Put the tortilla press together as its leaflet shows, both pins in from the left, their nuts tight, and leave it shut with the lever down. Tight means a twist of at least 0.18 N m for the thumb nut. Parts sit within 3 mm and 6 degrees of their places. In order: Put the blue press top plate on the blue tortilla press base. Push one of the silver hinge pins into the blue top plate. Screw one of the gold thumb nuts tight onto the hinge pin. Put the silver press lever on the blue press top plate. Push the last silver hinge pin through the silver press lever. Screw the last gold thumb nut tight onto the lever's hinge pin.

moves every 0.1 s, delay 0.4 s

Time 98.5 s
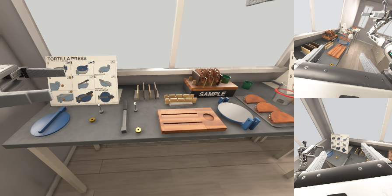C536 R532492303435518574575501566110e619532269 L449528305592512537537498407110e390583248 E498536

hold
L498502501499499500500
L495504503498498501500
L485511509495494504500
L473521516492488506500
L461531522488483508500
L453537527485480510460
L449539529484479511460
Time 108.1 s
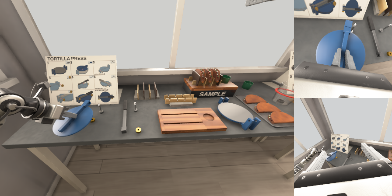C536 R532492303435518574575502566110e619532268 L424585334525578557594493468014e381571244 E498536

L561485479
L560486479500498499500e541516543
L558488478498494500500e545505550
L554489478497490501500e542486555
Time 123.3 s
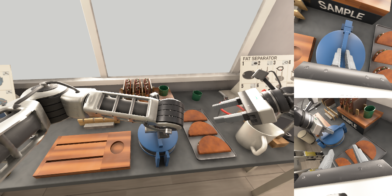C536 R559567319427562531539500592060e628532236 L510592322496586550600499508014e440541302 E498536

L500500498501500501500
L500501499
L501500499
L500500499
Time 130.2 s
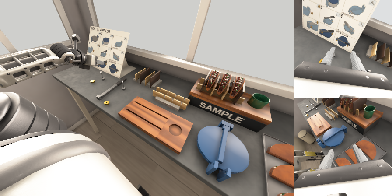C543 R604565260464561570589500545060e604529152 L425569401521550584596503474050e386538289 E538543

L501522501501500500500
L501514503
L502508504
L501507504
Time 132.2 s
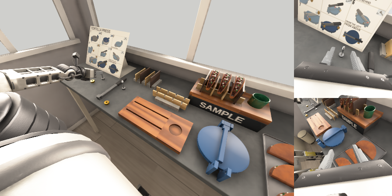C543 R604565260464562570589500545060e604529152 L419588407525547585596500472050e389538295 E538543

L505520511
L503517510
L502513508
L502510505499500500500
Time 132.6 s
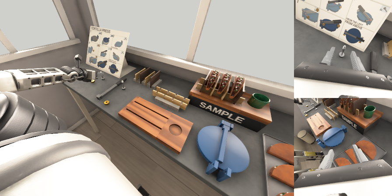C543 R604565260464562570589500545060e604529151 L421594411525547585596500471050e391539300 E538543

L502509504
L501509505
L501507504
L501504502
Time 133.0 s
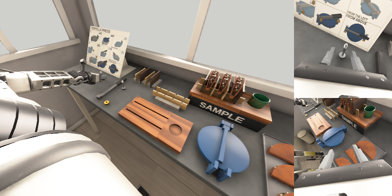C543 R604565260464562570589500545060e604529151 L422599414525547585596500471050e394541304 E538543

hold
hold
L500500500500500500460
L500500500500500500460
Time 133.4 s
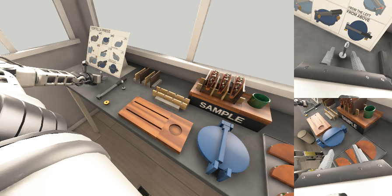C543 R604565260464562570589500545060e604529151 L422603416525547584596500471050e398536310 E538543

L500500500500500500460
L500500500500500500479
hold
L500500500
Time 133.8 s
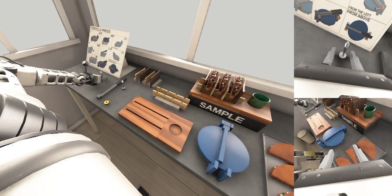C543 R604565260464562570589500545060e604529152 L422603416525547585596500471021e398536310 E538543

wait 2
L500493500e496500497
Re500499500 L500485500e494499492
Re500500500 L500474500e491499487
Re500501500 L500467499e489499485
Re500501500 L501461499e490499484
L504462497500502501500
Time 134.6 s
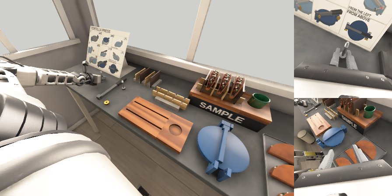C543 R604565260464562570589500545060e604529151 L422601416525547585596500471020e396537309 E538543

L514473489498505505500
L526484480496509510500
L537490471494513514500
L543491465493516517500
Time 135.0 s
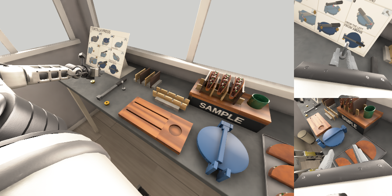C543 R604566260464562570589500545060e604530152 L423587415525547584596500471020e392537302 E538543

L545491461492517518500
L546492461492518517500e501498503
L548493462493518517500e504498509
L550496462493518517500e508499515
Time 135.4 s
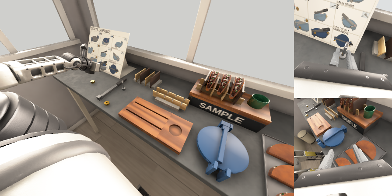C543 R604566260464562570589500545060e604530152 L435580405529557577589513457020e390536298 E538543

L551498464495517517500
L553501465496517517500
L553503466496516517500
L553502466496516517500
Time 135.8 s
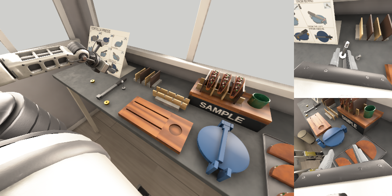C543 R604565260464562570589500545060e604529151 L454575389529572563569529434020e391534301 E538543

L553502467497516517500
L553503467497516517500e545487540
L552502467497515516500
L551501467497515516500
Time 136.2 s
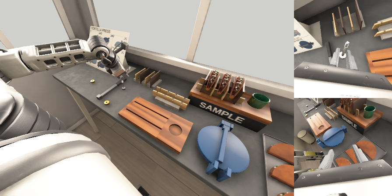C543 R604565260465562570589500545060e604530152 L474576375525581553546538420020e398532310 E538543

L551502467497515517500
L552502468497516517500e571486524
L554504468498515516500e576487516
L555505469499515516500e580489507
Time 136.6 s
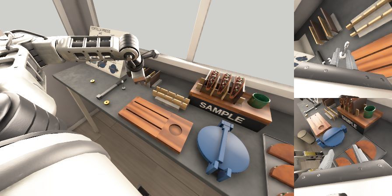C543 R604565260465562570589500545060e604530151 L496576361514588545515543411020e417527328 E538543

L556508471500514517500
L558511472501513517500
L560513473501512516500
L559514474501512516500
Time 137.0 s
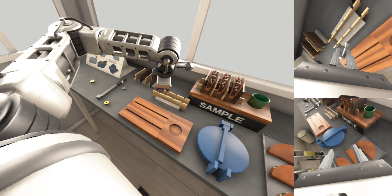C543 R604565260465562570589500545060e604530151 L522578345499592540481539410020e456520339 E538543

L550516478501510514500
L538519483502507510500
L523527492502504505500
L510533498
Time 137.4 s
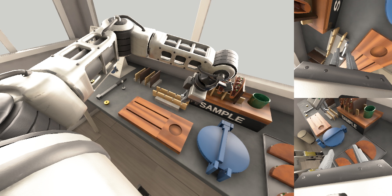C543 R604565260465562570589500545060e604529151 L547583334483589542455531416020e492522330 E538543

L504528500
L503518499
L505508497500500500500
L506502496
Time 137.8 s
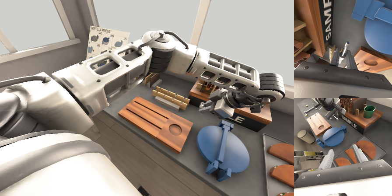C543 R604565260465562570589500545060e604530152 L560592328474585545445526421020e507529320 E538543

L507500495
L507500495
L506500496
L504500498
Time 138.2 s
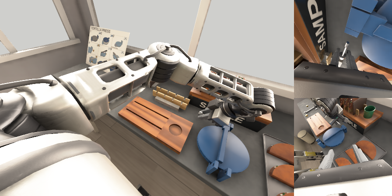C543 R604565260464562570589500545060e604530151 L562599327475585545444526421020e509532318 E538543

L502500499
hold
hold
hold
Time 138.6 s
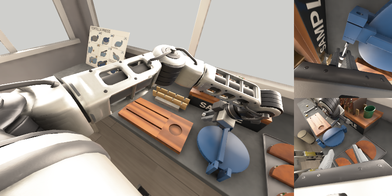C543 R604565260464562570589500545060e604530152 L565599325475585545444526421020e511533316 E538543

L501500499
L501500498501501500500
L502501498
L502500499
L503500498500500501500
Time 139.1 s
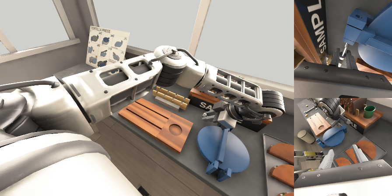C543 R604565260464562570589500545060e604530151 L565599325475585545444526421020e511533315 E538543

L503500497
L504500497
L505500497
L505500496
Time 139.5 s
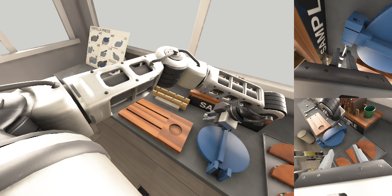C543 R604565260464562570589500545060e604530151 L567599324475585546444526422020e513533314 E538543

L505500497
L505500497
L505500496
L504500497
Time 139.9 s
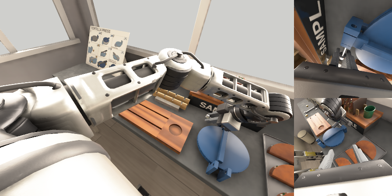C543 R604565260464562570589500545060e604530151 L568599322474585546444526422020e514534312 E538543

L504500497
L504500497
hold
L501500499
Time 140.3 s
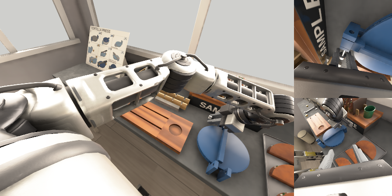C543 R604565260464562570589500545060e604530151 L570599321475585546443526422020e516534310 E538543

hold
hold
hold
L500500500500500500514
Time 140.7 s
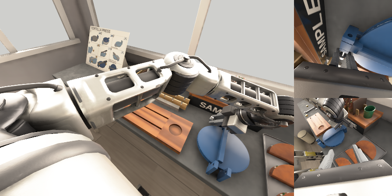C543 R604565260464562570589500545060e604530151 L572599320475585546444526422020e517534308 E538543

L500500500500500500507
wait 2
R506494506501505500500 L499499500
R518483516503513500500 L499497501
R529474524504521500500 L497493502499500499500
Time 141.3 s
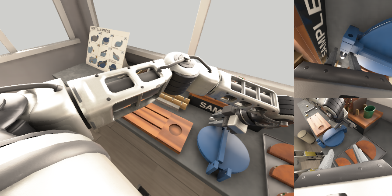C543 R604565260464562570589500545060e604530151 L572599320475585546444526422027e517535308 E538543

R535469529504526500500 L494489503498500499500
R538467532505528500500 L491488502493499496500
R540465532506529500500 L489491498483499491500
R539465531506529500500 L485493495472499484500
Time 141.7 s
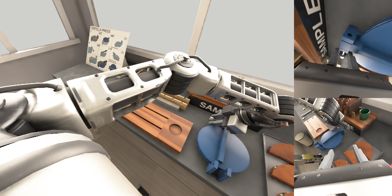C543 R609560264474560576594499533060e605531153 L571599320475585546443526422027e516533310 E538543

R538465530505528499500 L480492492463497477500e433503551
R535468527505526499500e515512543 L476489492459495472533e416514548
R530473522505522500500e512508541 L473485493460492470500
R522481515503517500500 L472483497465490471500
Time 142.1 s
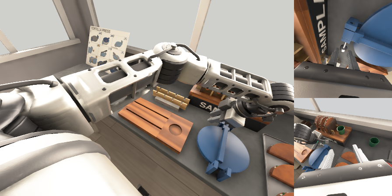C543 R625546277507554584600498493060e611536164 L567594320483594530446517418027e503531323 E538543

R513489508502510499500 L471482501472489473500
R506496504 L470481504479488475500
R502499501500501500500 L470482507485488476500
L471483510492489477500
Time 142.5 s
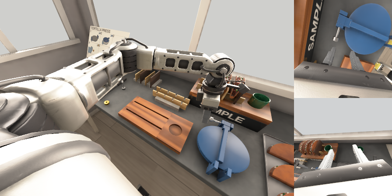C543 R639532288536548580591500459060e616538180 L557588317523594475455488412060e467539338 E538543

L471484513501491479500e439495481
L473485513507492483500e449490480
L478488512509495486500e461491482
L484493509508497490500
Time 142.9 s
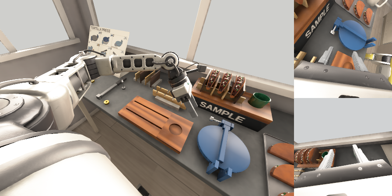C543 R642530289541547578589500454060e617538182 L544580319560569460463479409060e435545335 E538543

L492496505505499495500
L497498502502500498500
hold
hold
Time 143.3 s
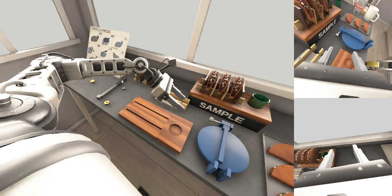C543 R642531289541547578589500454060e617538182 L533575325579555472469496405060e418542327 E538543

R500500500
hold
hold
hold
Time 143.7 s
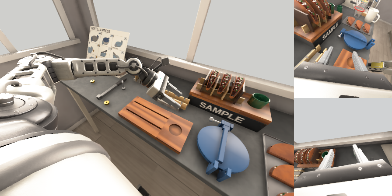C543 R642531289541547578589500454060e617538182 L532574326581553475470500405060e416542327 E538543

hold
R500501500
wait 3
B500500501
B500500505
B501500512
B501500520
B502500527
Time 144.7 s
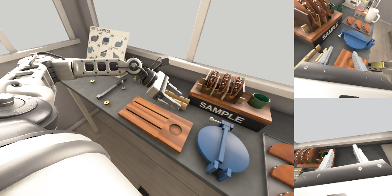C543 R642532289541547578589500454060e617538182 L532574326581553475470500405060e416542327 E538543

R500500501 L499500500 B502500533
B502500539
R500500501 B502500545
L499500500 B503500551
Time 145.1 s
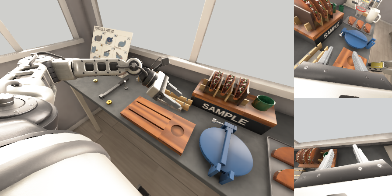C543 R642532289541547578589500454060e617538183 L532574326581553475470500405060e415542326 E538543

R499500501 B503500557
B503500562
B504501566
B504501570
